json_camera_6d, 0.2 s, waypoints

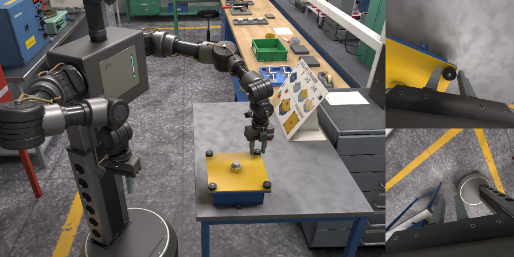R -216 191 1089, 3 84 54, -95 -15 29, 23. L 272 94 1420, 3 84 54, 98 -14 16, 39. Base. Camera 1814, -3 -84 -54
{"right": {"position": [-0.216, 0.191, 1.089], "rotation": [-0.326, 0.519, -0.790, -0.945, -0.154, 0.288], "gripper": 0.023}, "left": {"position": [0.272, 0.094, 1.420], "rotation": [-0.210, -0.524, 0.825, 0.977, -0.137, 0.162], "gripper": 0.039}, "base": [0.000, 0.000, 0.000]}

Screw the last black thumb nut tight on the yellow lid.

{"right": {"position": [-0.216, 0.191, 1.089], "rotation": [-0.325, 0.523, -0.788, -0.945, -0.157, 0.286], "gripper": 0.023}, "left": {"position": [0.271, 0.094, 1.420], "rotation": [-0.911, -0.205, 0.359, 0.412, -0.503, 0.759], "gripper": 0.000}, "base": [-0.001, 0.000, 0.000]}
